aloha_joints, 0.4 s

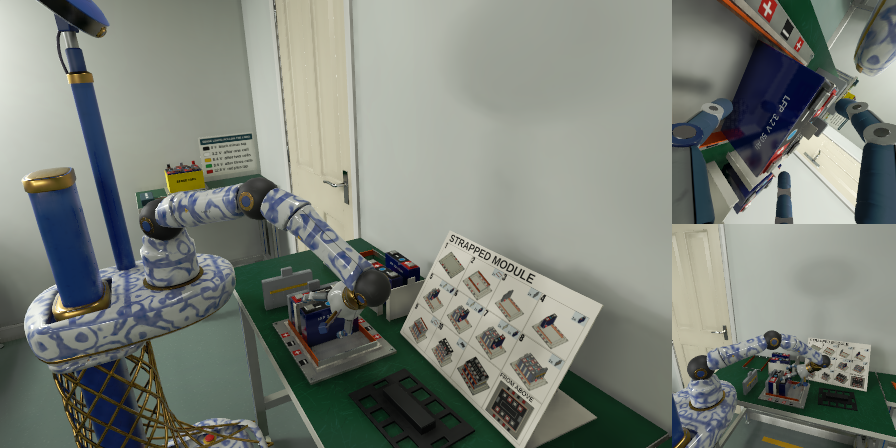R joints 51 69 -10 56 35 105 -156, 405 -301 104, -1 81 -58, 0 58 81, 126, tips 0 -71 147, 61 35 147, -61 36 147. Torso joints 581. Base. Camera 33 -1170 665, 39 86 -34, 90 -43 -6
[0.889, 1.212, -0.168, 0.978, 0.604, 1.831, -2.716, 0.89, 0.000, -0.071, 0.147, 0.061, 0.035, 0.147, -0.061, 0.036, 0.147, 0.581, 0.000, 0.000, 0.000]

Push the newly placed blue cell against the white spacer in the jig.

[0.976, 1.252, 0.024, 0.974, 0.509, 1.841, -2.648, 0.89, 0.000, -0.071, 0.147, 0.062, 0.036, 0.147, -0.062, 0.036, 0.147, 0.581, 0.000, 0.000, 0.000]
